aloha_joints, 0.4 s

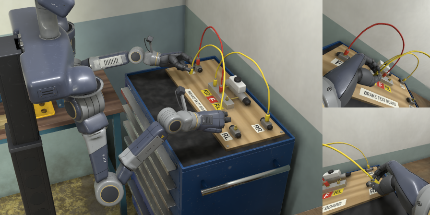R joints 69 25 -62 117 25 -56 53, 549 -225 118, 56 53 -63, 80 -54 25, 9, tips 16 36 124, 23 59 124, 6 60 125, -10 42 56, -22 42 51. L joints 66 39 -80 98 58 -23 62, 593 135 118, 41 -88 -23, -91 -41 -5, 9, tips 16 -36 124, 23 -60 125, 6 -60 126, -10 -43 56, -22 -42 51. Torso joints 638. Base. Camera -105 -1406 1124, 28 76 -58, 94 -35 -1
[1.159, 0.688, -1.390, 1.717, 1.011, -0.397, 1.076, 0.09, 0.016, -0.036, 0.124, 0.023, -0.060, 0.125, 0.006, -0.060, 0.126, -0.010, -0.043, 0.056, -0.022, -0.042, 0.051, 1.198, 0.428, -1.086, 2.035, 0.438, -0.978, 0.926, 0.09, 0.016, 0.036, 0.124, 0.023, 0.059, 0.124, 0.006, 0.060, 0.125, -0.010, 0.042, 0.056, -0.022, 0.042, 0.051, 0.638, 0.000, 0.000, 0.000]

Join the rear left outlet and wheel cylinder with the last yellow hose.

[0.623, 0.346, -0.867, 1.718, 0.134, -0.473, 1.537, 0.00, 0.017, -0.055, 0.117, 0.023, -0.052, 0.122, 0.006, -0.049, 0.121, -0.010, -0.043, 0.056, -0.021, -0.041, 0.052, 1.137, 0.365, -1.049, 1.967, 0.366, -0.823, 1.027, 0.00, 0.017, 0.053, 0.117, 0.022, 0.052, 0.122, 0.006, 0.051, 0.121, -0.010, 0.042, 0.056, -0.022, 0.042, 0.051, 0.638, 0.000, 0.000, 0.000]
